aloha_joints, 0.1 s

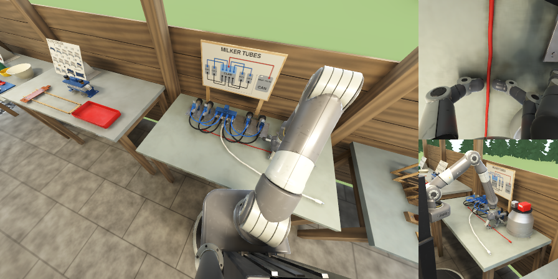R joints 27 46 -4 112 7 21 -27, 495 -257 4, 6 -2 -100, 94 -34 7, 14, tips 0 -20 157, 30 124 157, 0 17 160, -30 125 157. Torso joints 826. Base. Head 2 56. Camera 11 159 863, 56 2 -83, 3 -100 0
[0.474, 0.806, -0.076, 1.962, 0.123, 0.364, -0.467, 0.09, 0.000, -0.020, 0.157, 0.030, 0.124, 0.157, 0.000, 0.017, 0.160, -0.030, 0.125, 0.157, 0.826, 0.000, 0.000, 0.000, 0.035, 0.978]

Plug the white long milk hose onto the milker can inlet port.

[0.475, 0.808, -0.074, 1.962, 0.125, 0.358, -0.467, 0.05, 0.000, -0.017, 0.158, 0.030, 0.124, 0.157, 0.000, 0.012, 0.160, -0.030, 0.124, 0.157, 0.825, 0.000, 0.000, 0.000, 0.035, 0.976]
